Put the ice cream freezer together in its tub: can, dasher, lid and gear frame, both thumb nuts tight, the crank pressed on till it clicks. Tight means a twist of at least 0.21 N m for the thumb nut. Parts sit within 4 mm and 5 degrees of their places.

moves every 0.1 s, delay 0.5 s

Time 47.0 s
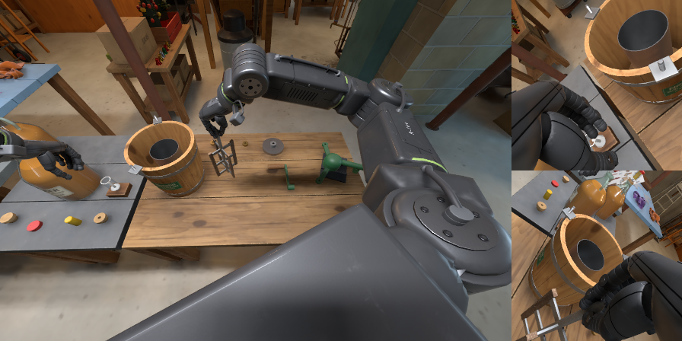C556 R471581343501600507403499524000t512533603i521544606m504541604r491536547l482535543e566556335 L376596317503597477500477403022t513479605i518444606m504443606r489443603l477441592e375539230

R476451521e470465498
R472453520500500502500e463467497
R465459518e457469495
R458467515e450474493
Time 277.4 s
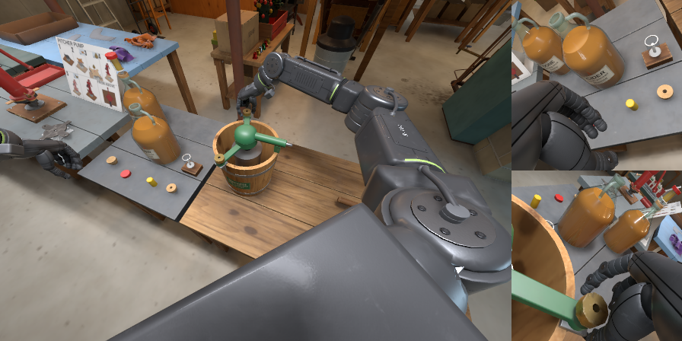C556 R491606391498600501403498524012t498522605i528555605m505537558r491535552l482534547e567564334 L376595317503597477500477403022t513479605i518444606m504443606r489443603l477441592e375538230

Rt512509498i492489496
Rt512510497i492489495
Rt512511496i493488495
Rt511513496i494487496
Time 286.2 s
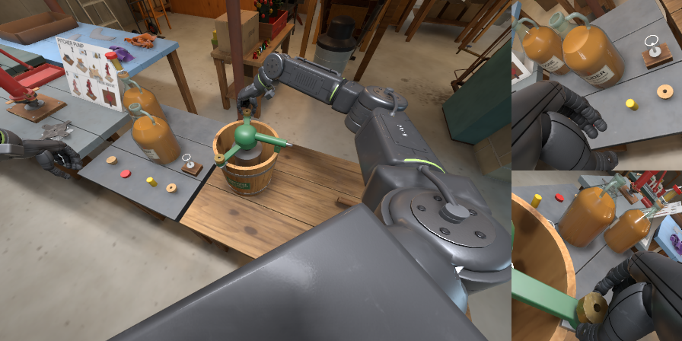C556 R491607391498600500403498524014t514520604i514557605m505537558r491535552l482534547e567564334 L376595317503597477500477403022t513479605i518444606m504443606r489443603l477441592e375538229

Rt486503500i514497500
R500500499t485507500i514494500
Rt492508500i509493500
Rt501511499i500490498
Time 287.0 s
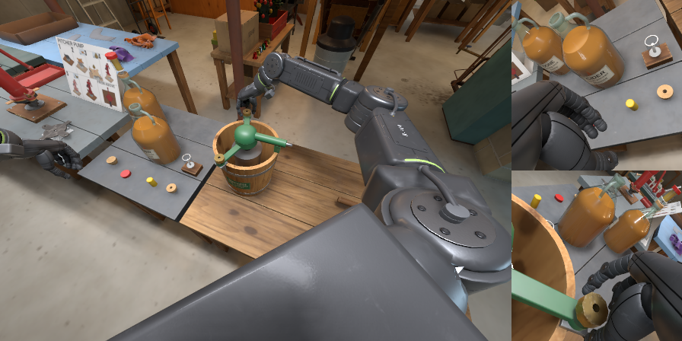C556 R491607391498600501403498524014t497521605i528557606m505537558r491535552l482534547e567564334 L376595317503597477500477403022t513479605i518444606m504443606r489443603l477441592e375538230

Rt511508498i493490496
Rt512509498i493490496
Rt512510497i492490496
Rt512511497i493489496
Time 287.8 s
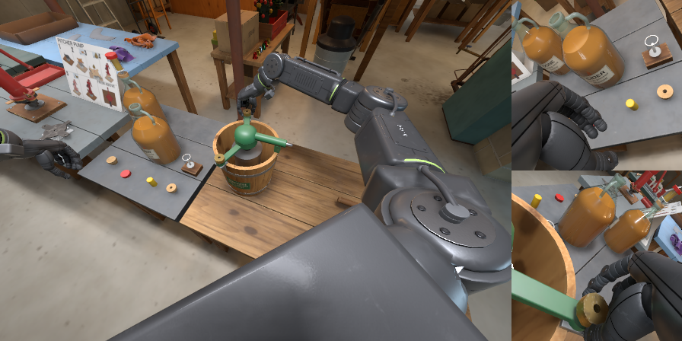C556 R491607391498600501403498524012t505522605i521556606m505537558r491535552l482534547e567564334 L376595317503597477500477403022t513479605i518444606m504443606r489443603l477441592e375538229

Rt501495500i498505500
Rt499495500i499505500
Rt494498500i506502500
Rt487501500i512499500
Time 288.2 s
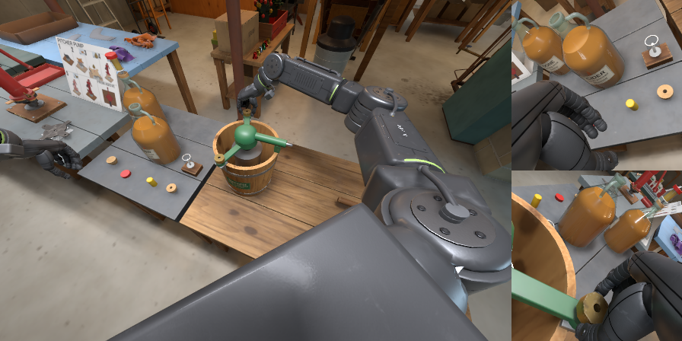C556 R491607391498600500403498524014t514520604i514557605m505537558r491535552l482534547e567564334 L376595317503597477500477403022t513479605i518444606m504443606r489443603l477441592e375538229

Rt484505500i515495500
Rt489507500i511493500
Rt497510500i503491499
Rt506513499i496488497
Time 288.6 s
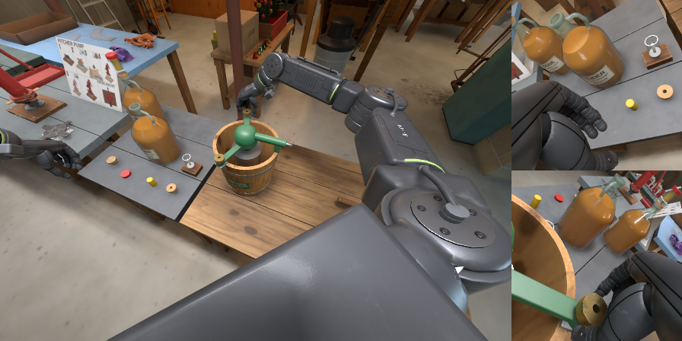C556 R491606391498600501403498524022t513515604i514562605m505537558r491535552l482534547e567564334 L376595317503597477500477403022t513479605i518444606m504443606r489443603l477441592e375538230

Rt509514498i492487496
Rt511509499i493489497
Rt511509499i493489497
Rt511509499
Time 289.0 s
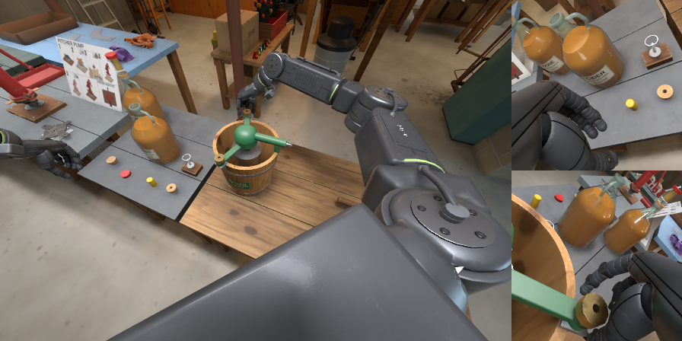C556 R491607391498600501403498524011t498522605i529554605m505537558r491535552l482534547e567564334 L376595317503597477500477403022t513479605i518444606m504443606r489443603l477441592e375538230

Rt511509498i493489496
Rt512510497i492489496
Rt512511497i492489496
Rt512512497i494488496
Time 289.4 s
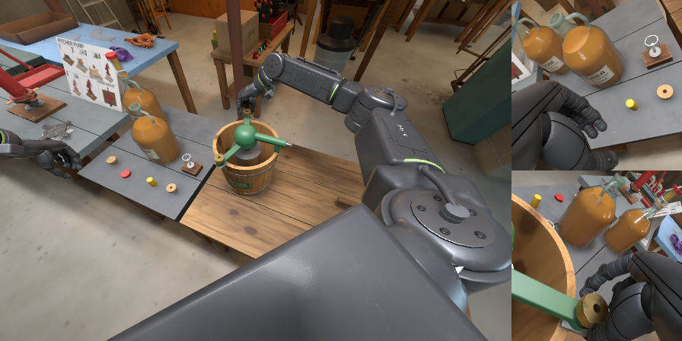C556 R491607391498600501403498524009t501524605i526554606m505537558r491535552l482534547e567564334 L376595317503597477500477403022t513479605i518444606m504443606r489443603l477441592e375538230

Rt510513496i495487496
Rt509514496
Rt503499500i497501500
Rt502496500i499504500
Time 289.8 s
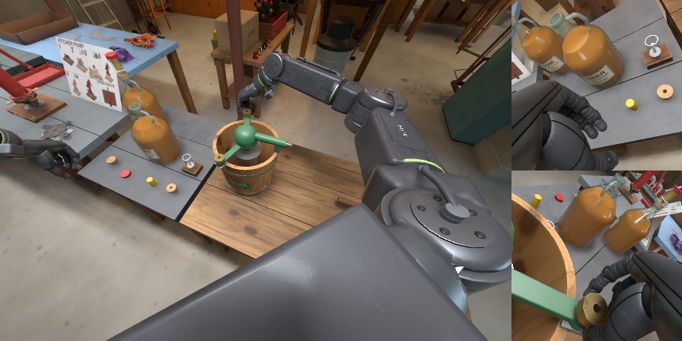C556 R491607391498600500403498524013t507521605i519556606m505537558r491535552l482534547e567564334 L376595317503597477500477403022t513479605i518444606m504443606r489443603l477441592e375538229

Rt500496500i499505500
Rt496497499i503503499
Rt490500500i510500500
Rt485504500i515496500
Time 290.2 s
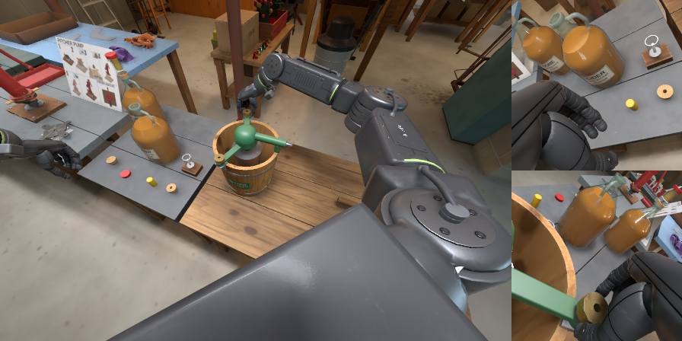C556 R491607391498600500403498524015t514519605i512557606m505537558r491535552l482534547e567564334 L376595317503597477500477403022t513479605i518444606m504443606r489443603l477441592e375538229

Rt486507500i514494500
Rt493508499i506492499
Rt502511499i498490498
Rt509513499i493487497
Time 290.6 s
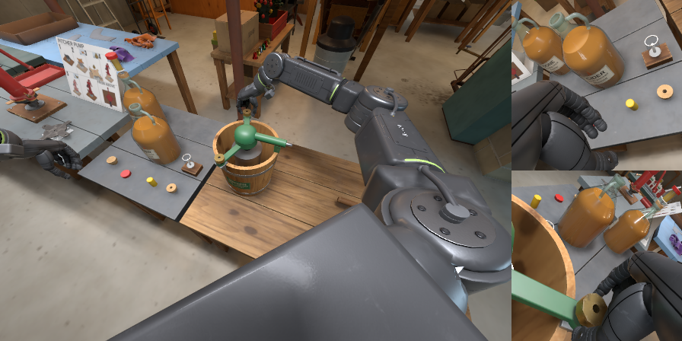C556 R491606391498600501403498524021t510515604i516562605m505537558r491535552l482534547e567564334 L376595317503597477500477403022t513479605i518444606m504443606r489443603l477441592e375538230

Rt511510500i493488497
Rt511509500
Rt511509499i493490497
Rt512509498i493490496
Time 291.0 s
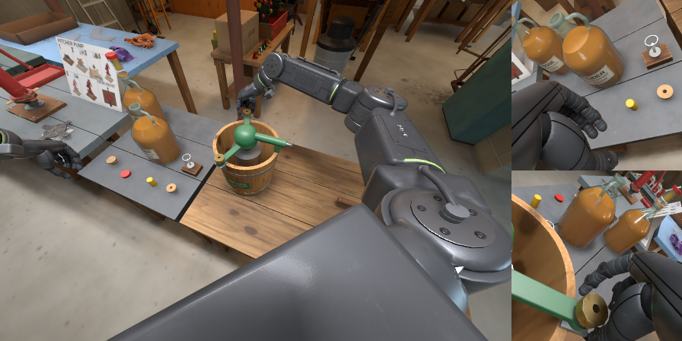C556 R491607391498600501403498524009t498524604i528554605m505537558r491535552l482534547e567564334 L376595317503597477500477403022t513479605i518444606m504443606r489443603l477441592e375538230

Rt512510497i492489495
R501500499t512511497i493489496
Rt511512497i493488496
Rt510513496i495487496
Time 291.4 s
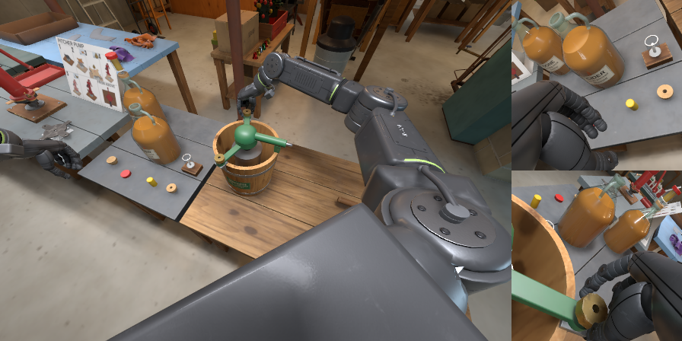C556 R491606391498600501403498524009t501524605i526554606m505537558r491535552l482534547e567564334 L376595317503597477500477403022t513479605i518444606m504443606r489443603l477441592e375538230

Rt509514496
Rt504500500i498500500
Rt502498500i498502500
Rt501496500i498504500
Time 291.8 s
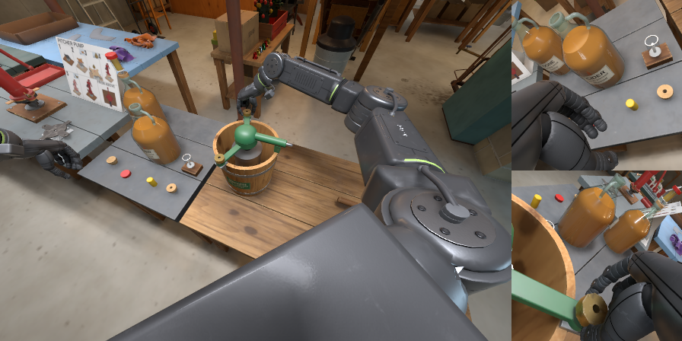C556 R491607391498600501403498524014t509520605i517557606m505537558r491535552l482534547e567564334 L376595317503597477500477403022t513479605i518444606m504443606r489443603l477441592e375538230

Rt499496500i501503500
Rt492498500i507501500
Rt486502500i513497500
Rt485506500i515494500
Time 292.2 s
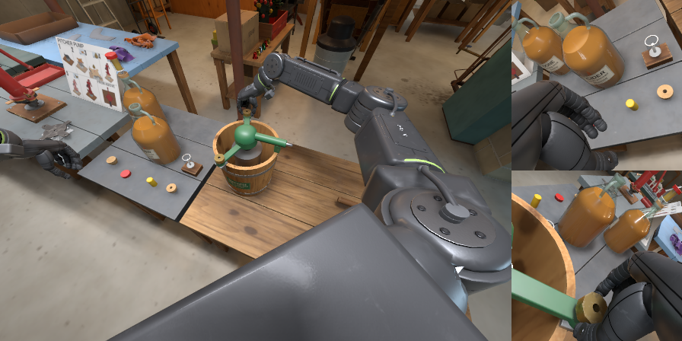C556 R491607391498600501403498524017t514518605i513559606m505537558r491535552l482534547e567564334 L376595317503597477500477403022t513479605i518444606m504443606r489443603l477441592e375538229

Rt490508499i509493499
Rt499510499i501491498
Rt507513499i495488497
Rt510513499i493487497
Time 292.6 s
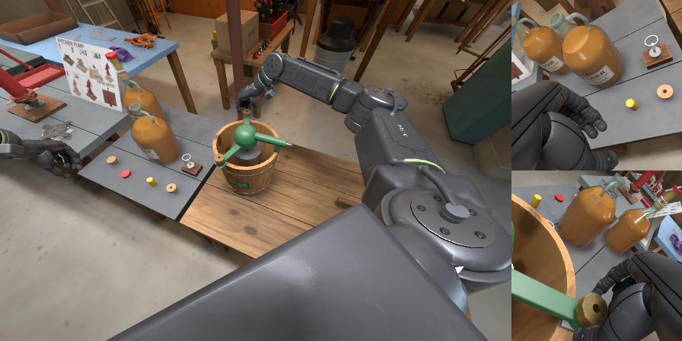C556 R491607391498600501403498524021t507516605i519561606m505537558r491535552l482534547e567564334 L376595317503597477500477403022t513479605i518444606m504443606r489443603l477441592e375538230

Rt511509500i494489498
Rt511508499i494490497
Rt511509498i493490496
Rt512509498i492490496
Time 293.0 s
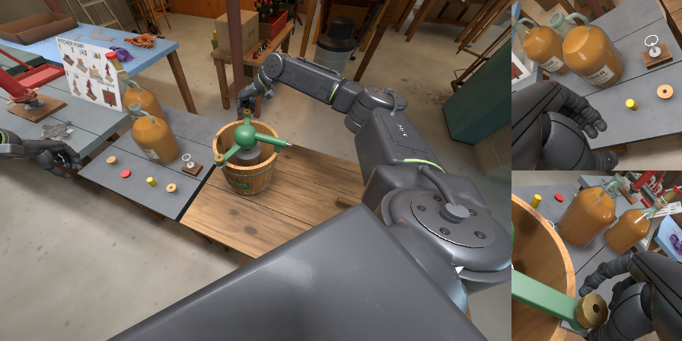C556 R491607391498600501403498524007t499525604i527553605m505537558r491535552l482534547e567564334 L376595317503597477500477403022t513479605i518444606m504443606r489443603l477441592e375538230

Rt512510497i492490496
Rt512511497i493489496
Rt511512496i494488496
Rt510513496i495487496
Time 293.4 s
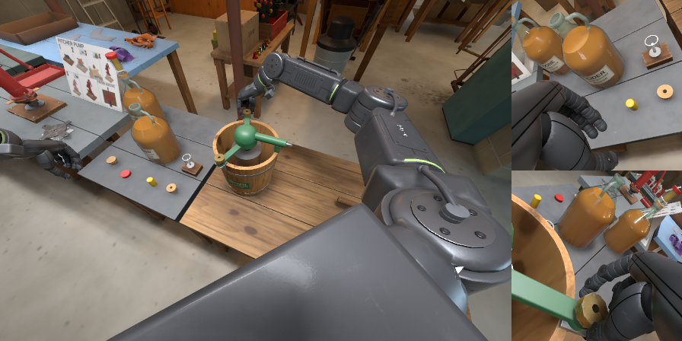C556 R491607391498600501403498524009t502524605i525553606m505537558r491535552l482534547e567564334 L376595317503597477500477403022t513479605i518444606m504443606r489443603l477441592e375538230

Rt509514496
Rt503499500i498501500
Rt501496500i499504500
Rt500495500i500505500
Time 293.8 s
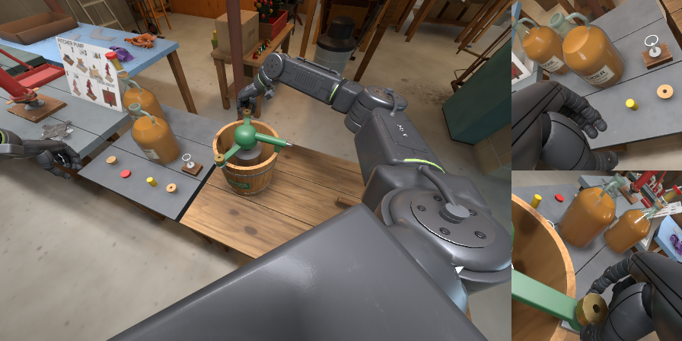C556 R491607391498600501403498524014t509520605i517557606m505537558r491535552l482534547e567564334 L376595317503597477500477403022t513479605i518444606m504443606r489443603l477441592e375538230

Rt495497500i504503500
Rt489500500i511499500
Rt484505500i515495500
Rt487507500i513493500
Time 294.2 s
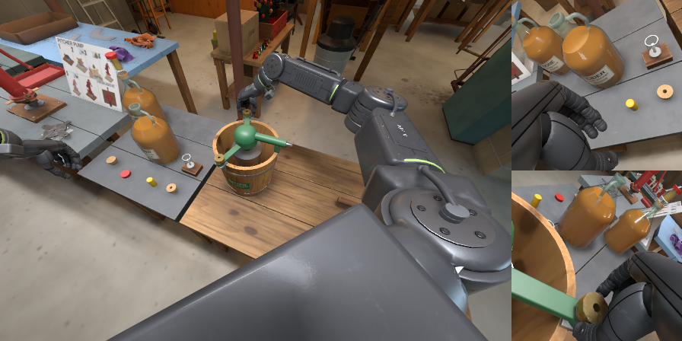C556 R491607391498600501403498524018t515518605i512559606m505537558r491535552l482534547e567564334 L376595317503597477500477403022t513479605i518444606m504443606r489443603l477441592e375538229

Rt495509500i505492499
Rt504512499i497489498
Rt509514498i492487496
Rt511509499
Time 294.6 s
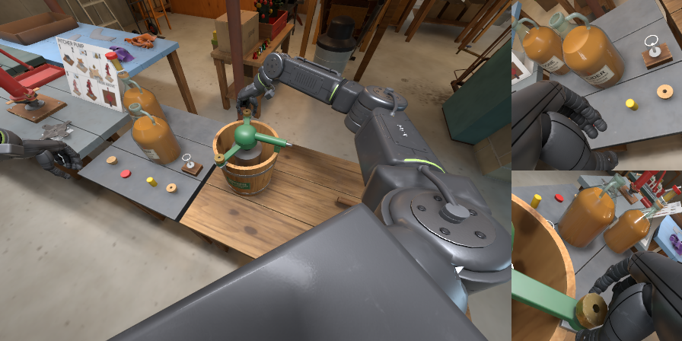C556 R491607391498600501403498524020t504516605i523560606m505537558r491535552l482534547e567564334 L376595317503597477500477403022t513479605i518444606m504443606r489443603l477441592e375538230

Rt511509499
Rt511509499i493489497
Rt512509498i493489496
Ri492489496
